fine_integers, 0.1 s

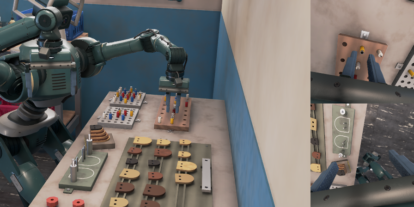R 397 -398 247, 0 0 -100, -71 -71 0, 110. L 554 90 79, 0 0 -100, -93 -38 0, 24. Base. Camera 1211 -1290 640, -44 83 -33, 88 48 4
39706,-39821,24709,29027,-11979,15,11000,55418,8987,7876,26060,-17524,-53,2400,0,0,0

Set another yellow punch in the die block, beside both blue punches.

39715,-39818,24703,29026,-11980,13,11000,55416,8987,7076,26067,-17521,-38,2400,-15,6,1
